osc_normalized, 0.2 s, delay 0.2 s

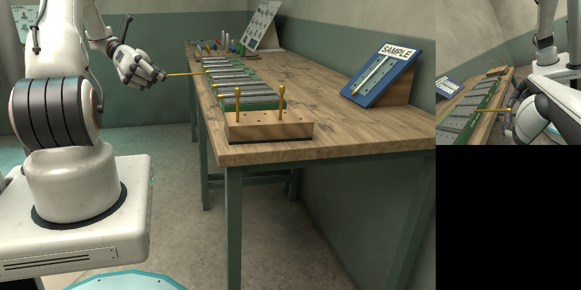R 240 508 875, 84 -5 -55, -5 -100 1, 0, tips 24 51 154, 26 79 156, 9 64 89, -14 61 80, -31 60 72. Base. Camera 248 -527 1118, 13 89 -43, 99 -16 -2

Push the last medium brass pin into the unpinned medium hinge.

[0.010, 0.000, -0.006, 0.000, 0.000, 0.000, 1.00, 0.000, 0.000, 0.000, 0.000, 0.000, 0.000, 0.000, 0.000, 0.000, 0.000, 0.000, 0.000, 0.000, 0.000, 0.000, 0.000, 0.000, 0.000]
